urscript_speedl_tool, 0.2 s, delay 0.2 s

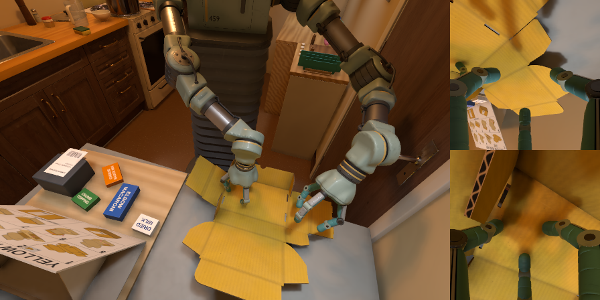R 70 632 408, -1 100 0, 96 1 -29, 56, tips 0 -40 146, 30 16 145, -30 16 145. L 237 531 270, -48 83 -29, 79 26 -55, 73, tips 0 45 147, 38 -22 146, -38 -22 146. Base. Camera 649, 2 72 70, 100 -3 0

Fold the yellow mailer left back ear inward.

speedl(in_tool([0.000, 0.000, 0.000, 0.00, 0.00, 0.00]), a=5) # right
rq_move(145) # right
set_thumb([0.000, 0.000, 0.000]) # right
set_index([0.000, 0.000, 0.000]) # right
set_middle([0.000, 0.000, 0.000]) # right
speedl(in_tool([0.040, 0.043, 0.108, 0.00, 0.00, 0.00]), a=5) # left
rq_move(114) # left
set_thumb([0.000, 0.000, 0.000]) # left
set_index([0.008, -0.003, 0.000]) # left
set_middle([0.000, 0.000, 0.000]) # left
set_base([0.000, 0.000, 0.00])
